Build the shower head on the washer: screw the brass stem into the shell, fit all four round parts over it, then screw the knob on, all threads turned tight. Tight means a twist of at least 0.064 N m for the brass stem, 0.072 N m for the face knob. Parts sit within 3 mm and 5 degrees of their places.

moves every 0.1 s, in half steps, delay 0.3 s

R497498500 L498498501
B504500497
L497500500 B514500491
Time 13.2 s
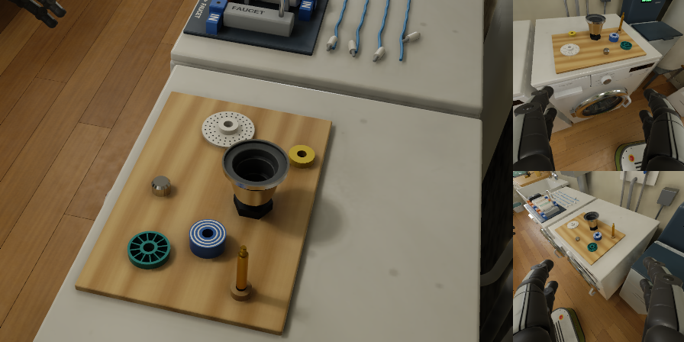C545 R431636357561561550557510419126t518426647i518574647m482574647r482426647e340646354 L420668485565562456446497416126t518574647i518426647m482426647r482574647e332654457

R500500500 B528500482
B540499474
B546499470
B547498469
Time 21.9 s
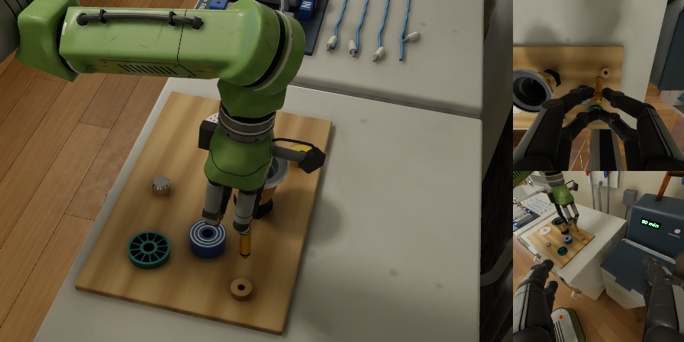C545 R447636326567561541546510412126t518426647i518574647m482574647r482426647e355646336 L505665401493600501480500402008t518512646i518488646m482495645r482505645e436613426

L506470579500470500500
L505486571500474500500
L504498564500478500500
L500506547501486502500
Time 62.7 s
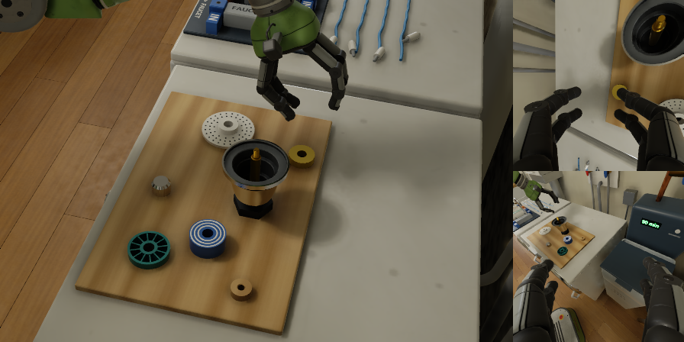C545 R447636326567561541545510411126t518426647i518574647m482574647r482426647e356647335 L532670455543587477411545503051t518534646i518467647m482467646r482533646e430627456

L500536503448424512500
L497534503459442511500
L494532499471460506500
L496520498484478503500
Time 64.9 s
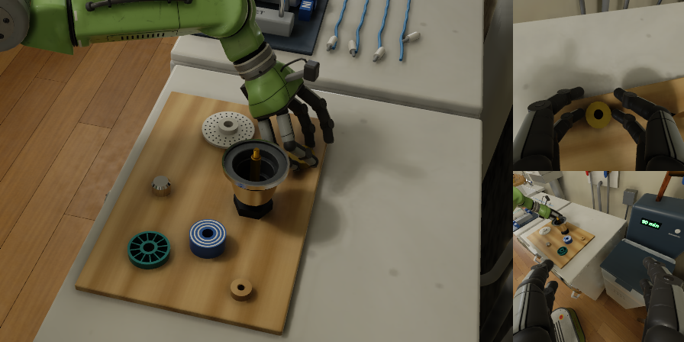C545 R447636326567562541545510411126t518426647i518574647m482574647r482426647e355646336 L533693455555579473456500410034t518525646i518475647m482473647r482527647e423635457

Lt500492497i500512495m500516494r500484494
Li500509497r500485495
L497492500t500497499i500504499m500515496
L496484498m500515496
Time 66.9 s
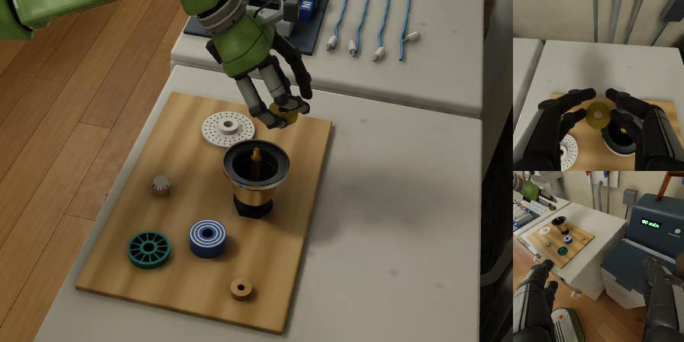C545 R447636326567561541545510411126t518426647i518574647m482574647r482426647e355646336 L521661439562578491485500401013t518517643i518488642m482474646r482525646e406631445

hold
L495500497
L497498500500500500500
hold
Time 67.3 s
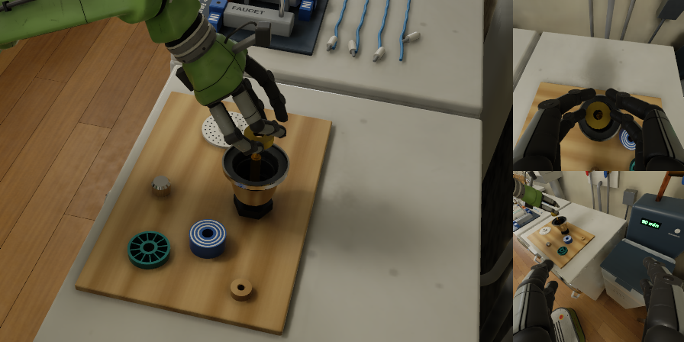C545 R447636326567561541545510411126t518426647i518574647m482574647r482426647e355646336 L515662431562578494490500401013t518517643i518488642m482474646r482525646e402632443

hold
L497500500
L497504500
L500510500
L500516500
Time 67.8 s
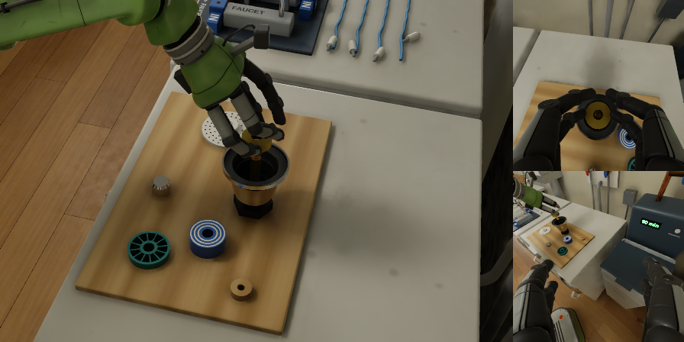C545 R447636326567561541545510411126t518426647i518574647m482574647r482426647e355646336 L515662431562579494490500401013t518517643i518488642m482474646r482525646e401632443

Re502498499 L497520500e502516499
L496524501
L497522500
L498520501
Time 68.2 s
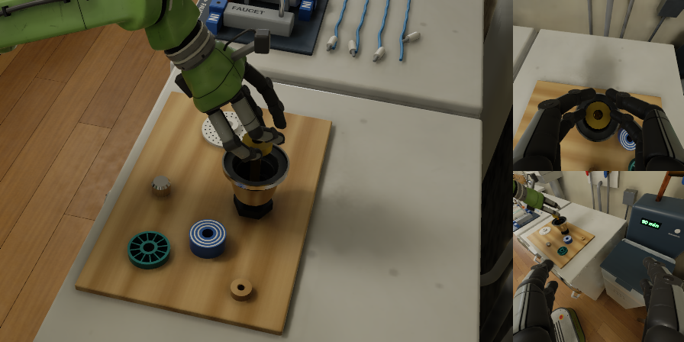C545 R447636326567561541545510411126t518426647i518574647m482574647r482426647e355646336 L515665431562579493490500401013t518517643i518488642m482474646r482525646e401633443

L497516500t500505502i500494502m500509498r500492498
L497510500t500514503i500482504m500497500r500504500
L497504500t500520503i500475504m500488501r500512501
Lt500516501i500479502m500487500r500513500
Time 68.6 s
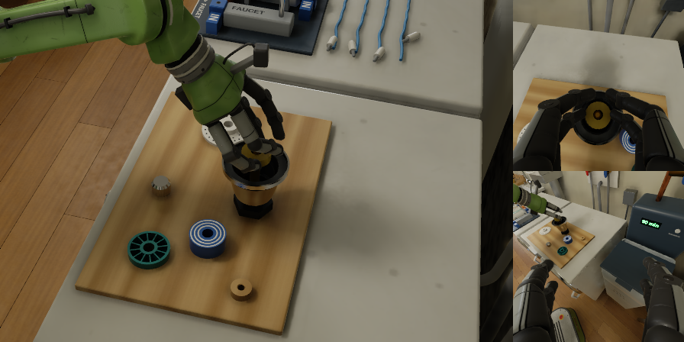C545 R447636326567561541545510411126t518426647i518574647m482574647r482426647e355646336 L515670431562579494490500401013t518517644i518488642m482474646r482526646e401636443

hold
Lt500503500m500496500r500505500
Li500498500r500501500
hold
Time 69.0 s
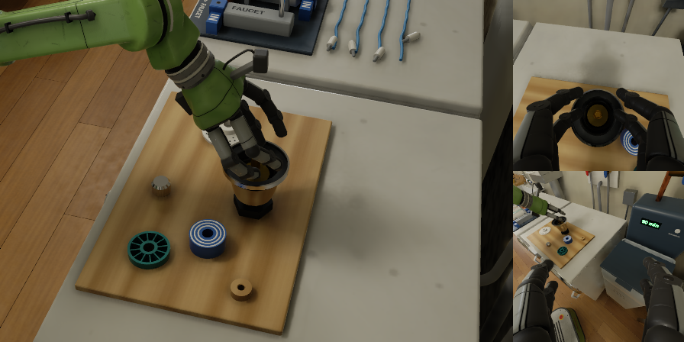C545 R447636326567561541545510411126t518426647i518574647m482574647r482426647e355646336 L515671431562579494490500401056t518537647i518465646m482464647r482536646e401636443

hold
L497492500
L497484500
L497472500500496503500
L497464500499492506500
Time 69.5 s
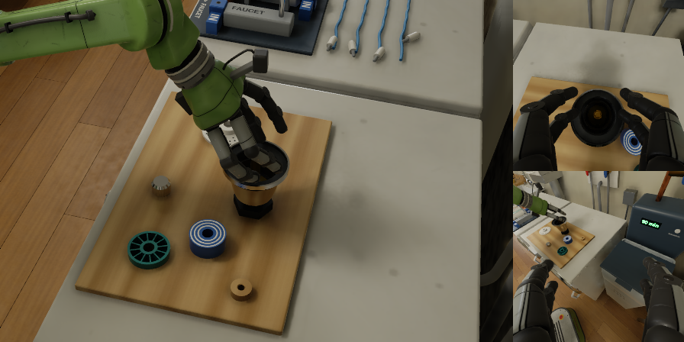C545 R447636326567561541545510411126t518426647i518574647m482574647r482426647e355646336 L515671431562579494490500401061t518539647i518462646m482461647r482539646e401636443

L492464491498488510500
L483472480496484511500
L470488467497478513500
Re502498499 L457504452497476515500e501496476
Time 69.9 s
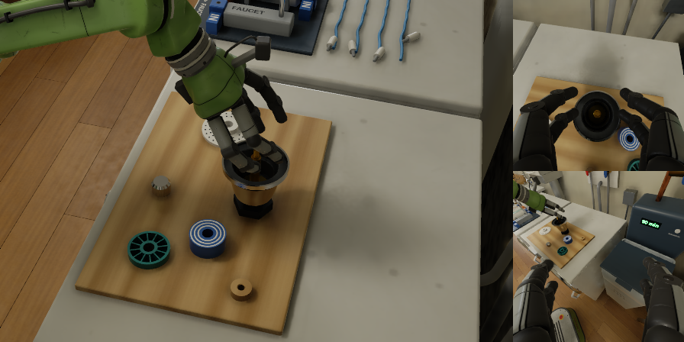C545 R447636326567561541545510411126t518426647i518574647m482574647r482426647e355646336 L514665430559581496495499400061t518539647i518462646m482461647r482539646e403633442

L449522439497476515500e497506474
L445530434497476515500e491504474
L445536437497474515500e495498473
L451538444499474514500
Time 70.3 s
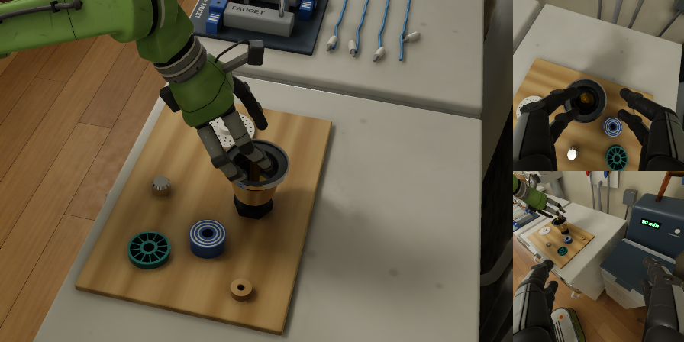C545 R447636326567561541545510411126t518426647i518574647m482574647r482426647e355646336 L508665423552586502509497400061t518539647i518462646m482461647r482539646e403631439

L468546464499474514500
L487548487500476513500
L505548509499480511500
L514544520499484508500
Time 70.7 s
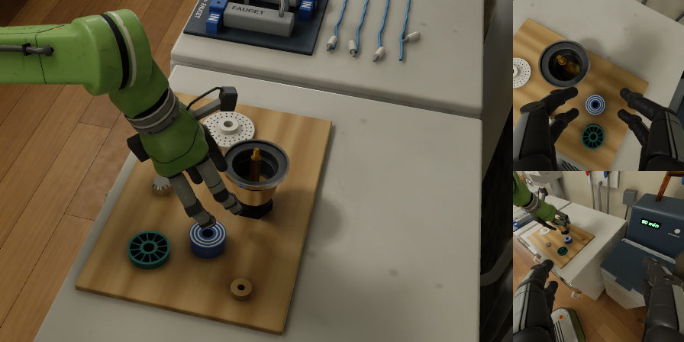C545 R447636326567561541545510411126t518426647i518574647m482574647r482426647e355645336 L497674410540591511530498405061t518539647i518462646m482461647r482539646e402631433

L515532521499490506500
L508520516500494503500
L503508510500498500500
hold
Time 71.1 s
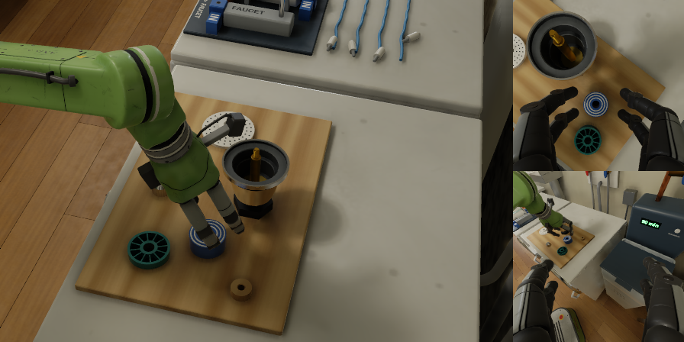C545 R447636326567561541545510411126t518426647i518574647m482574647r482426647e355645336 L499683412533593515541500409061t518539647i518462646m482461647r482539646e406631432

hold
hold
hold
hold
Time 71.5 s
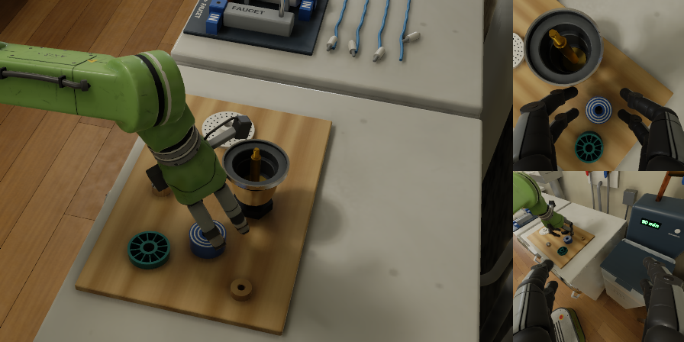C545 R447636326567561541545510411126t518426647i518574647m482574647r482426647e355645336 L500685414532593515542500409061t518539647i518462646m482461647r482539646e407631432

L498498501
hold
L498498501
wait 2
L498506501502500496500
L497514500502500493500
L497526500502500490500
L497532500502500490500t500497500i500503500m500503500r500497500
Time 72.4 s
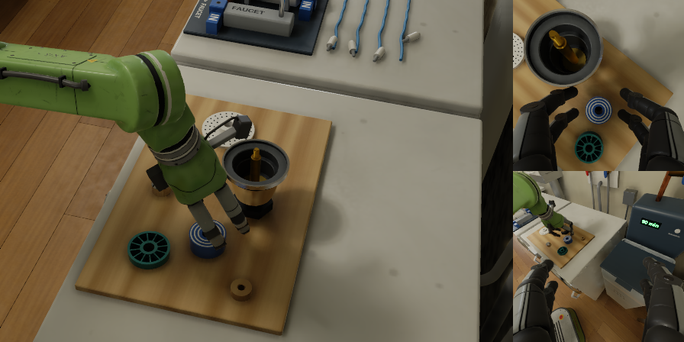C545 R447636326567561541545510411126t518426647i518574647m482574647r482426647e355645336 L500685414533593516542500409061t518539647i518462646m482461647r482539646e408631432

L496528501t500492500i500508500m500508500r500492500
L497518500t500488500i500512500m500512500r500488500
L497506500502500499500t500488500i500512500m500512500r500488500
L497502500t500498500i500502500m500503500r500497500
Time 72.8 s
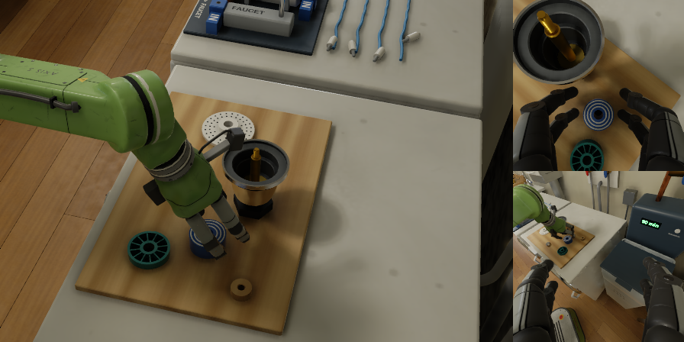C545 R447636326567561541545510411126t518426647i518574647m482574647r482426647e355645336 L500691414538591517542500409058t518537647i518463646m482463647r482538646e405635432

Lt500499499i500504499m500508498r500493499
Lt500496498i500509497m500514496r500486496
Lt500492497i500512496m500517495r500483495
hold
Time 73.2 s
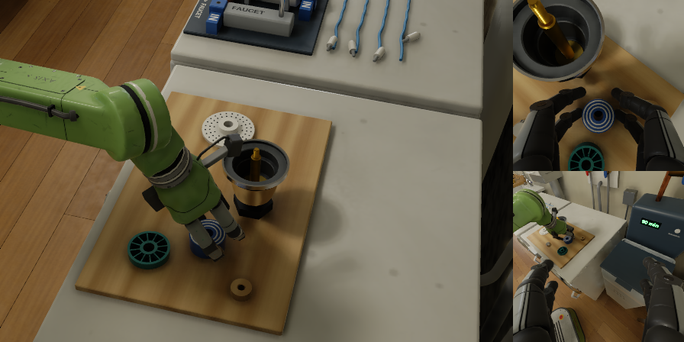C545 R447636326567561541545510411126t518426647i518574647m482574647r482426647e355645336 L500692414538591518542500409038t518527647i518473646m482468647r482532647e404636432

L497494500r500484496
L495488497i500501500
L491476492499502498500
L488464489499504498500
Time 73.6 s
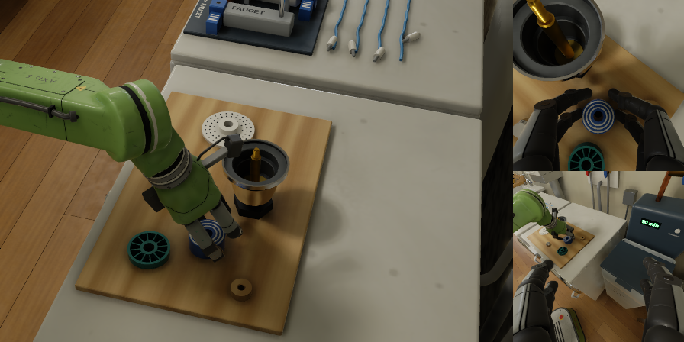C545 R447636326567561541545510411126t518426647i518574647m482574647r482426647e355645336 L500692414538591518542500409020t518520644i518484643m482470646r482531646e404636432

L487448485500508500500
L484438484500514500500
L485422482500518500500
L486414483500520500500
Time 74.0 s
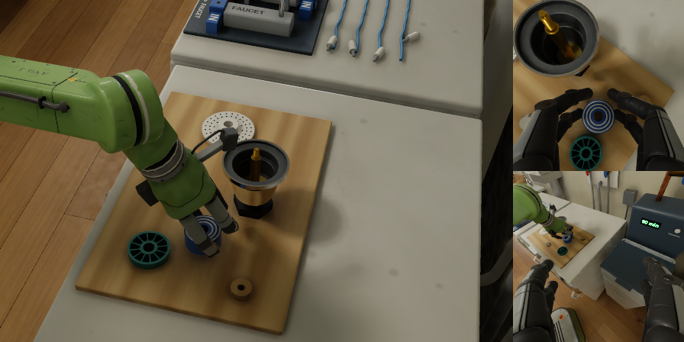C545 R447636326567561541545510411126t518426647i518574647m482574647r482426647e355645336 L498685411539591517539500408019t518520644i518484643m482470646r482531646e403634432

L490412488500522500500e503480497
L495418494501524502500
L508434509501524502500
L520454525500522500500
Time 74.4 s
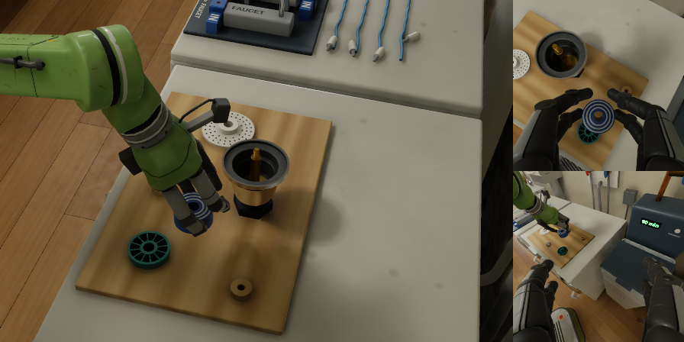C545 R447636326567561541545510411126t518426647i518574647m482574647r482426647e355646336 L496669407542590510526499403019t518520644i518484643m482470646r482531646e401630432

L536480546500522500500
L547494560500522500500
L554506567500522500500
L555508569500522500500
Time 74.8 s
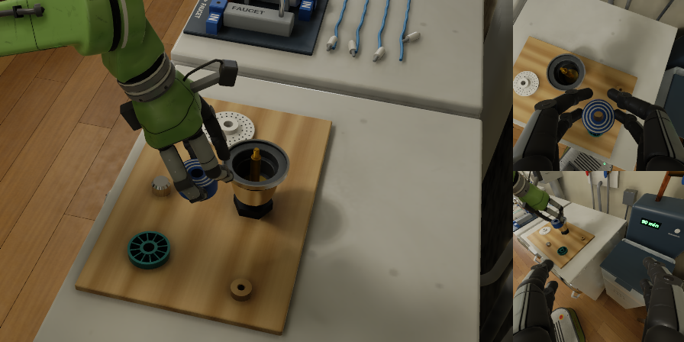C545 R447636326567561541545510411126t518426647i518574647m482574647r482426647e355646336 L500659412543590504509500400019t518520644i518484643m482470646r482531646e404627434

L550508563500518500500
L541506552499514498500
L526504538
L515500524500504497500
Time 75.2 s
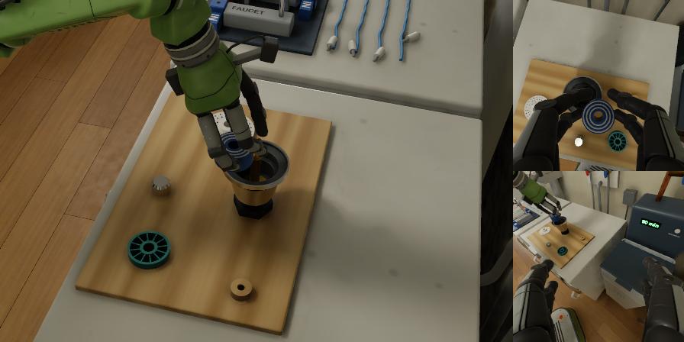C545 R447636326567561541545510411126t518426647i518574647m482574647r482426647e355646336 L511660425542591497494500400019t518520644i518484643m482470646r482531646e412626439

L505498512
hold
Le510518497
hold
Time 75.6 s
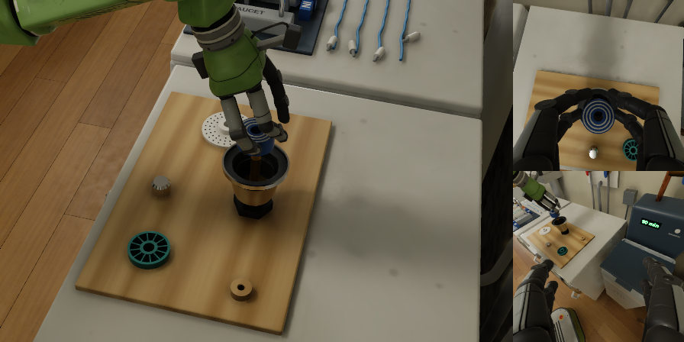C545 R447636326567561541545510411126t518426647i518574647m482574647r482426647e355646336 L516661431542590495489500401019t518520644i518484643m482470646r482531646e415626442

hold
L499500498
L499502498
L500506500
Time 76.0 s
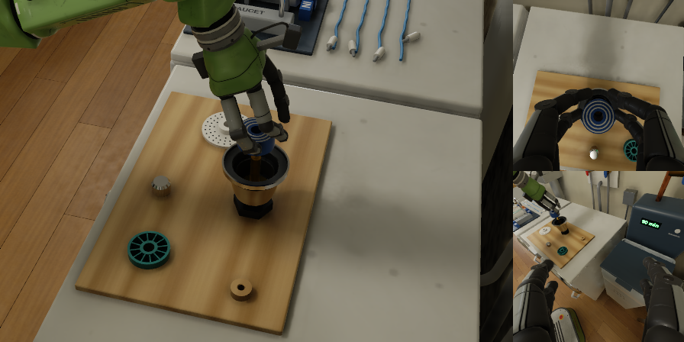C545 R447636326567561541545510411126t518426647i518574647m482574647r482426647e355646336 L516661431543590495490500401019t518520644i518484643m482470646r482531646e415627442

L500512500
L499518498
L497522500
L496522501
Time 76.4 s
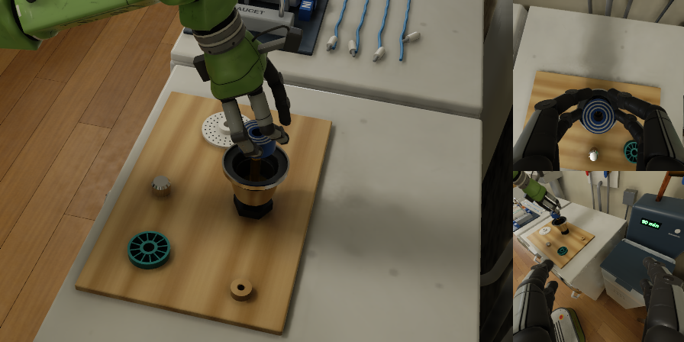C545 R447636326567561541545510411126t518426647i518574647m482574647r482426647e355646336 L516663431543590495490500401019t518520644i518484643m482470646r482531646e415627442

L497520500500500500500
L497520500
L497520500t500501500r500485496
L497516500t500506502i500494502m500509498r500491498
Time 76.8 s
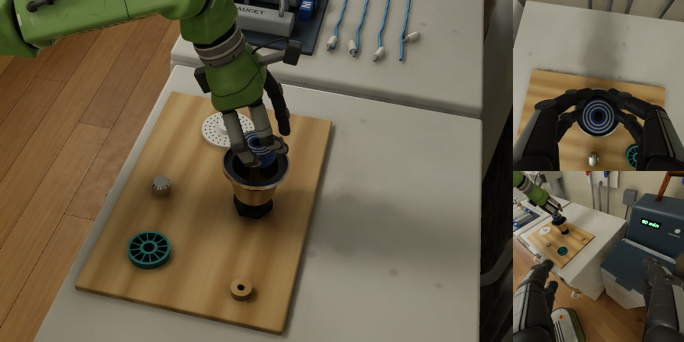C545 R447636326567561541545510411126t518426647i518574647m482574647r482426647e355646336 L516668431543590495490500401019t518520644i518484643m482470646r482531646e415630442

L497508500t500516503i500482504m500497500r500503500
L497502500t500521502i500474503m500488500r500511500
Lt500517501i500478502m500487500r500513500
Lm500489500
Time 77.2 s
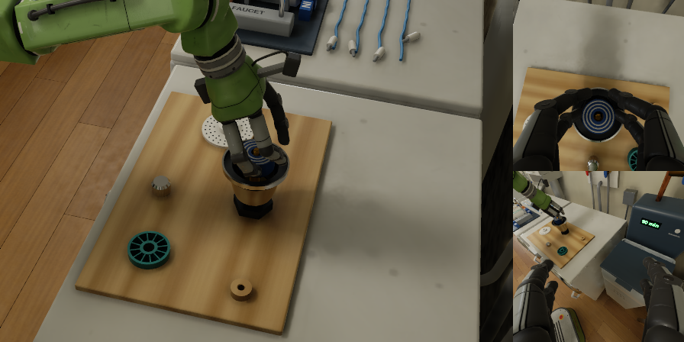C545 R447636326567561541545510411126t518426647i518574647m482574647r482426647e355646336 L516672431542590495490500401032t518526646i518478645m482469647r482532646e414631442

Lt500504500m500495500r500505500
Lm500499500
hold
hold
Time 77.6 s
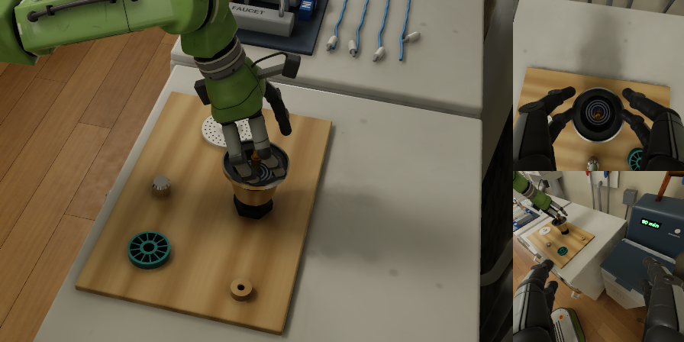C545 R447636326567561541545510411126t518426647i518574647m482574647r482426647e355646336 L516672431542590495490500401069t518542646i518458647m482457647r482543646e414631442

L497492500
L497484500500502500500
L492474496500508500500
L482470491501514502500t500499500i500501500r500499500
L466474478500524503500t500495500i500506500m500506500r500493500
L449484464500532503500t500499500i500501500m500502500r500498500
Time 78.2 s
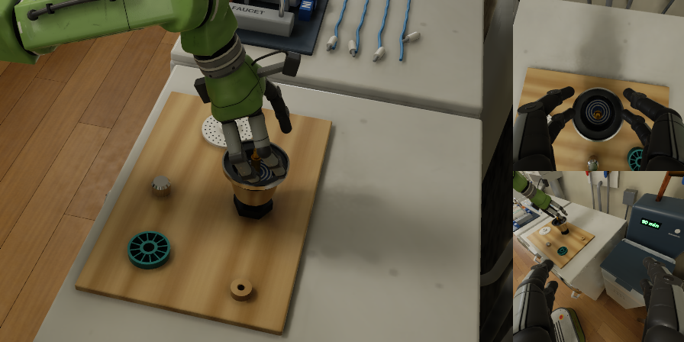C545 R447636326567561541545510411126t518426647i518574647m482574647r482426647e355646336 L516670431542590495488500401071t518543646i518457647m482456647r482544646e414630442

L429502452500538503500
L415514445500542503500t500501500
L414524444498542501500i500499500
L417534444498542501500
